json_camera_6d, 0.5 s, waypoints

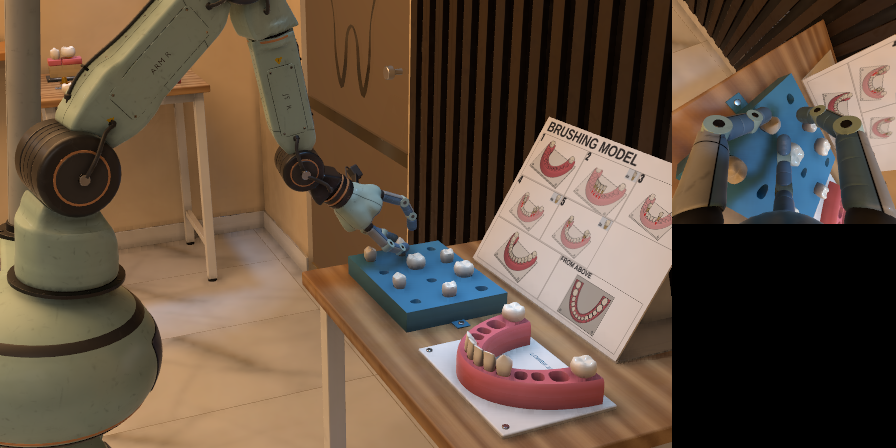R 120 22 1554, 73 49 49, 61 -12 -78, 34, tips 0 -25 147, 22 12 146, -21 12 146. Base. Camera 658, -2 -93 -36
{"arm": {"position": [0.120, 0.022, 1.554], "rotation": [0.323, -0.865, 0.384, 0.608, -0.121, -0.784], "gripper": 0.034, "thumb": [0.000, -0.025, 0.147], "index": [0.022, 0.012, 0.146], "middle": [-0.021, 0.012, 0.146]}, "base": [0.000, 0.000, 0.000]}

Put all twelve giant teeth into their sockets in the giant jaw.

{"arm": {"position": [0.120, 0.033, 1.558], "rotation": [0.323, -0.865, 0.384, 0.609, -0.121, -0.784], "gripper": 0.034, "thumb": [0.000, -0.025, 0.147], "index": [0.022, 0.013, 0.147], "middle": [-0.021, 0.012, 0.146]}, "base": [0.000, 0.000, 0.000]}
